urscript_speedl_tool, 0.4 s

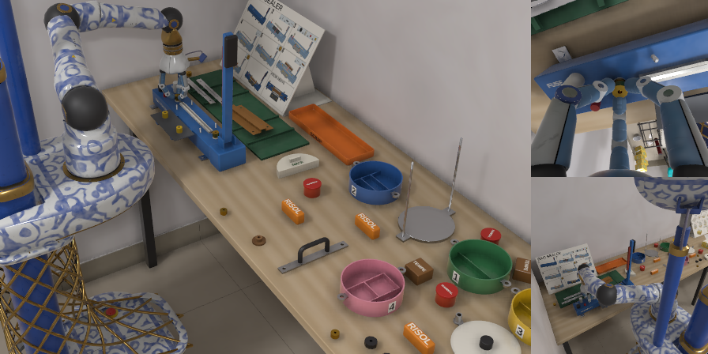R -282 1173 2109, 1 100 0, -26 0 -97, 14, tips 0 -15 147, 14 8 146, -13 7 146. Base. Camera 1245, 0 58 82, 100 0 0

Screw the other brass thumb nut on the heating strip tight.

speedl(in_tool([0.000, 0.000, 0.002, -0.01, 0.00, -1.03]), a=5)
rq_move(221)
set_thumb([0.000, -0.022, 0.008])
set_index([0.024, 0.015, 0.011])
set_middle([-0.021, 0.013, 0.010])
set_base([0.000, 0.000, 0.000])
